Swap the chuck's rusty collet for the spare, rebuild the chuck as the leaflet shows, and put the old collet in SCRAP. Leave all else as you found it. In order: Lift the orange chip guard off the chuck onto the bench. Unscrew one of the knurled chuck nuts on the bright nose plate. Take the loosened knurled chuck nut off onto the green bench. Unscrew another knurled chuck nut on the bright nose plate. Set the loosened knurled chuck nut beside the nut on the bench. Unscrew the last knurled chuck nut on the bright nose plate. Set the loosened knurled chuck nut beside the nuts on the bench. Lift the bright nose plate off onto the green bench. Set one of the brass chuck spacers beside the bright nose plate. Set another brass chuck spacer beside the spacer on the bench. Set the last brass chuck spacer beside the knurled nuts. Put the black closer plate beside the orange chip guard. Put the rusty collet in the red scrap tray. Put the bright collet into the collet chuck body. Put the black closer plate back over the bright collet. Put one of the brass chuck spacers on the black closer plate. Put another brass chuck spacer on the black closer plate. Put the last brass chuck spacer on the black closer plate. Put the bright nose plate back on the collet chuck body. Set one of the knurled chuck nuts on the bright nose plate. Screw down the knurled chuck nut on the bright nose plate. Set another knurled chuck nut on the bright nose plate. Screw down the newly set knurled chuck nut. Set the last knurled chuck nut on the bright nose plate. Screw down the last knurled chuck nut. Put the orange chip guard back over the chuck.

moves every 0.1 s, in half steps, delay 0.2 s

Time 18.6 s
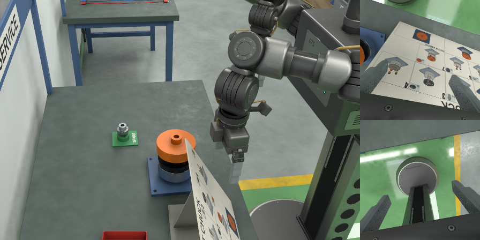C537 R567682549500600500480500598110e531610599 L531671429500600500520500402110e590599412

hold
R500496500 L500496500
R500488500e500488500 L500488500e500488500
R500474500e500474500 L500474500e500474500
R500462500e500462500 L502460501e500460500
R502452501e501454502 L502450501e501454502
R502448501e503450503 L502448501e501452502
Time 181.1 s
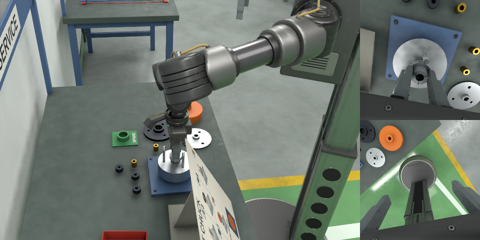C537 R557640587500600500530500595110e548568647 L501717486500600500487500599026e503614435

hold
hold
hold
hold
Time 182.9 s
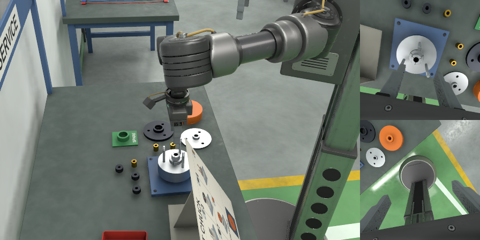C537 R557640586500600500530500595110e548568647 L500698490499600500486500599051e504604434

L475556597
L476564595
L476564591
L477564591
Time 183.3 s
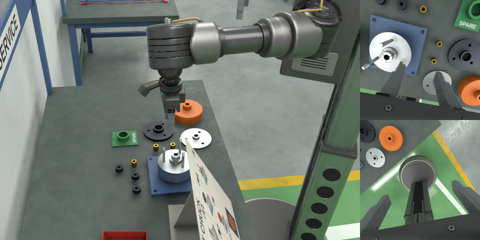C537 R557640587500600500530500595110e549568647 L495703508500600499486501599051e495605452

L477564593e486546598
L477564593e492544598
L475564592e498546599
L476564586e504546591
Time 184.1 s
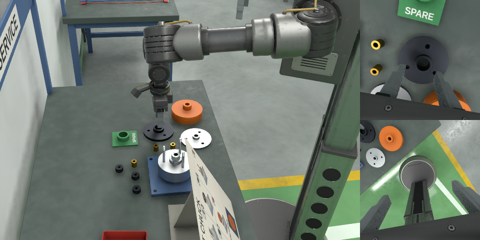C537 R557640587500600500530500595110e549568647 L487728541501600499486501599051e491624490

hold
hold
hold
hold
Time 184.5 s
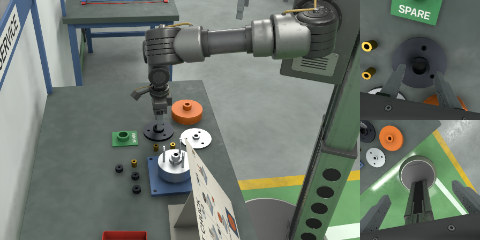C537 R557640587500600500530500595110e549568647 L486731542500600500486500599051e492626493

hold
L499500497
hold
hold
hold
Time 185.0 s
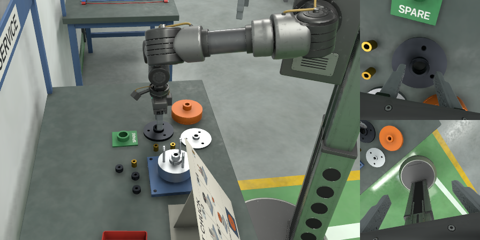C537 R557640587500600500530500595110e549568647 L486731542500600500486500599051e492626493

L500516500
L499530497
L499534497
L498524499
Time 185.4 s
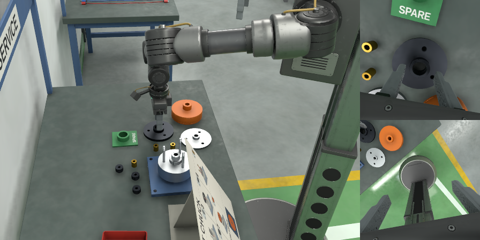C537 R557640587500600500530500595110e549568647 L486731542500600500486500599051e492627493

L500512500
hold
hold
L500500500500500500460
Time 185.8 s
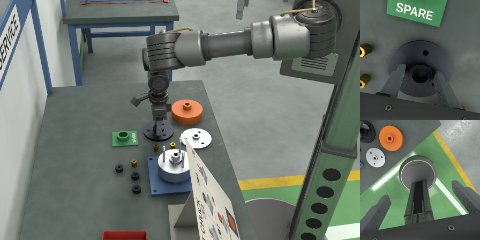C537 R557640587500600500530500595110e549568647 L486737542500600500486500599051e493631493

L500500500500500500460
L500500500500500500460
L500498500500500500460
L500498500500500500490
L500498500500500500490
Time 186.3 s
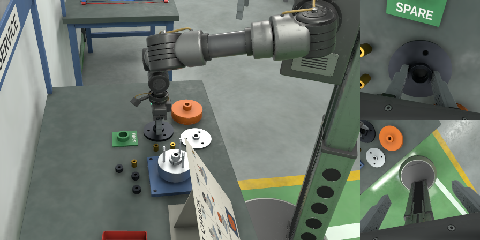C537 R557640587500600500530500595110e549568647 L486737542500600500486500599040e493631493

L500498500500500500490
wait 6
L501470498
L502440496
L503408488
L509390478
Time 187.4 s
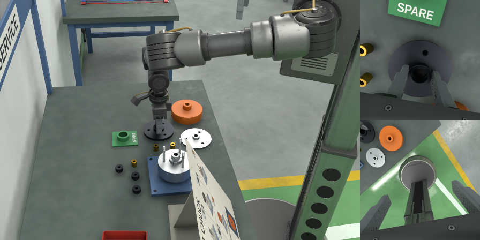C537 R557640587500600500530500595110e549568647 L486734542500600500486500599040e493630493

L513386460
Re500498500 L517396444e495424433
L521416426e500434418
Re500498500 L523430411e508446406
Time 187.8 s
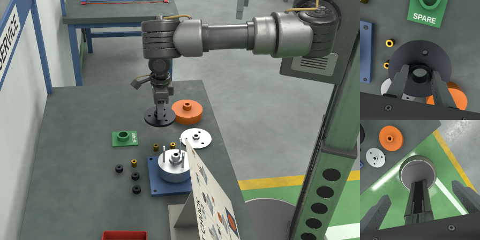C537 R557640587500600500530500595110e549568647 L488714536500600500486500599040e490617485

L527450400e515464396
L530466394e522474393
L531482391e528482389
L532488389
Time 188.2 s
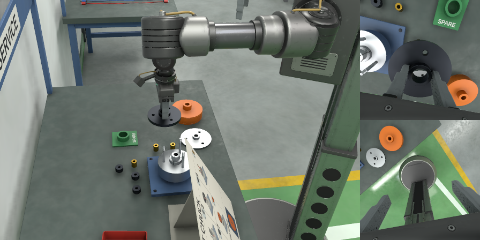C537 R557640587500600500530500595110e549567648 L492702518500600500486500599040e491607467

L532494389
L531496397
L524502418
L518506444
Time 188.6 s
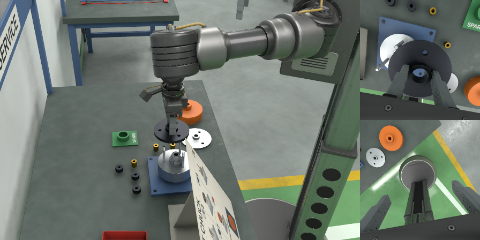C537 R557640587500600500530500595110e548567647 L498701496500600500486500599040e498605445

L509504473
hold
hold
hold
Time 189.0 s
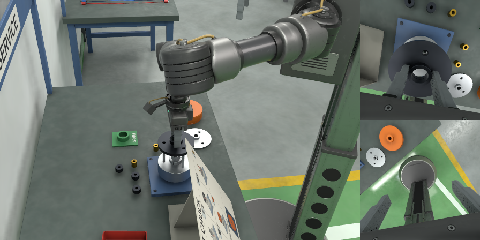C537 R557640586500600500530500595110e549567647 L501703486500600500486500599040e505607432

hold
L503506499
L503514499
L502510501
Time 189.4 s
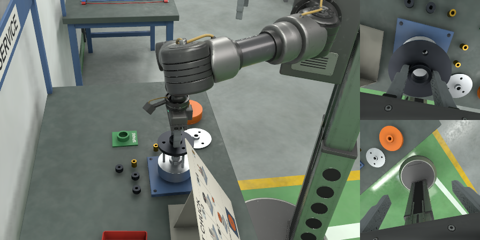C537 R557640587500600500530500595110e549567647 L501703486500600500486500599040e505607432

hold
hold
hold
hold
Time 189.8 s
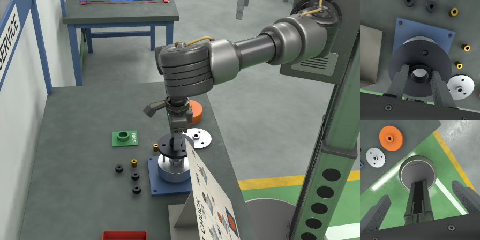C537 R557640587500600500530500595110e549567647 L501705486500600500486500599040e505608433

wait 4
L502514501
L502532501
L502546501e495524506
L500544500e496524509
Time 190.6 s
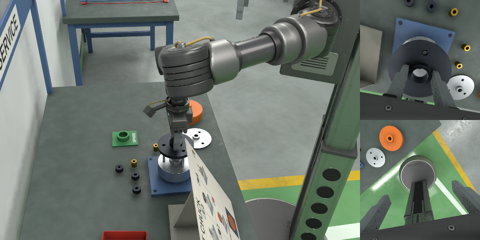C537 R557640587500600500530500595110e549567647 L501706486500600500486500599040e504609433

L502534501e496520507
L502522501e498514504
L502506501
hold
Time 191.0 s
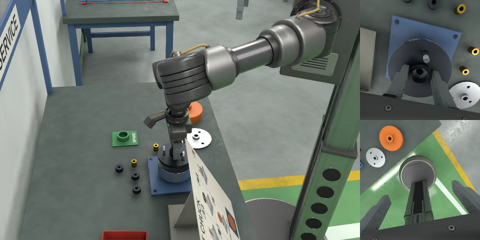C537 R557640587500600500530500595110e549567647 L501716486500600500486500599040e503615435

L502496501
hold
hold
L502500501500500500514
L502500501500500500511
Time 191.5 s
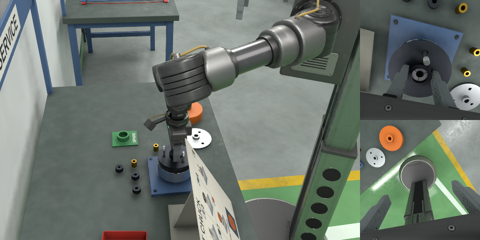C537 R557640587500600500530500595110e549567647 L501717486500600500486500599040e503615435

hold
hold
L500488500
L500462500
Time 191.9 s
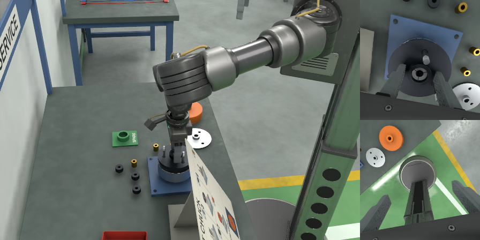C537 R557640587500600500530500595110e549567647 L501717486500600500486500599051e503616435

L500432500500500500479
L500410500
L482412505
L453432515e495452511
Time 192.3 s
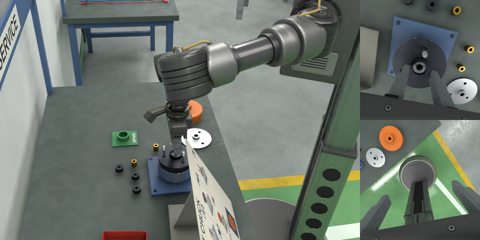C537 R557640587500600500530500595110e549567647 L501710486500600500486500599037e504611434

L423470525e481472533
L408506528e474496543
L405534529e471518550
L411550528e470526557
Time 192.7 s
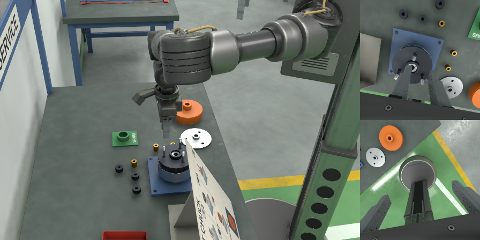C537 R557640587500600500530500595110e549567647 L491697490500600500486500599030e503603435

L421564524
L435578519
L451592514
L466600510
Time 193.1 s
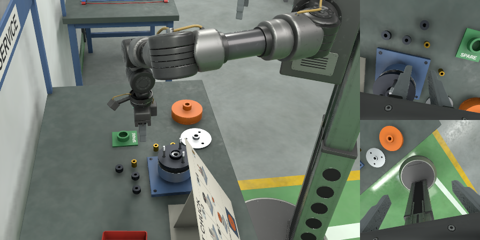C537 R557640587500600500530500595110e549567647 L474708495501600500486500599030e497607446

L481592506
L492574503
L498548499
hold
